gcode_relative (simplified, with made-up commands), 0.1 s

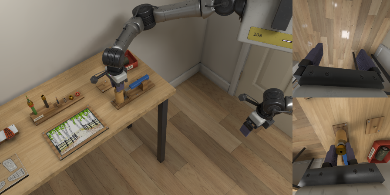R 457 -590 125, 0 0 -100, -49 -87 0, 26. L 445 14 104, 3 -16 -99, -82 56 -11, 94. Base. Camera 1200 -133 1108, -58 -25 -78, -37 93 -2

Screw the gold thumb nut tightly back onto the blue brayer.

T1 G91 G1 X-0.4 Y0.0 Z0.0 A0.0 B0.0 C-10.9 S0.0
